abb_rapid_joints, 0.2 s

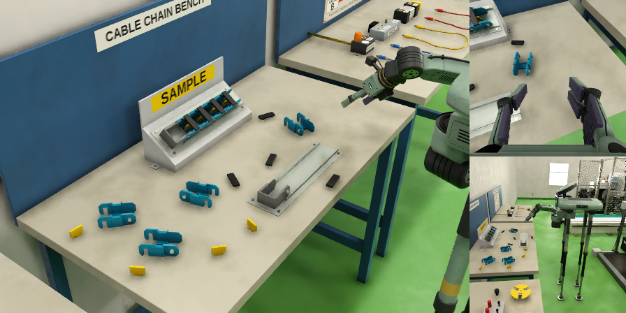R joints 97 97 -57 143 86 -80 -120, 613 -122 140, 67 -7 -74, -16 -99 -5, 74. Torso joints 602. Base. Camera -205 1179 930, 60 -57 -56, -69 -72 0
MoveAbsJ [97.2,96.6,-57.0,143.0,86.0,-79.9,-119.5], vmax, fine, tool0;
g_MoveTo 74.5;
Set_torso [601.5];
Set_base [0.0,0.0,0.0];

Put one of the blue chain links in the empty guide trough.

MoveAbsJ [88.0,98.8,-66.2,141.5,72.0,-77.9,-110.6], vmax, fine, tool0;
Set_base [-0.1,0.1,0.0];
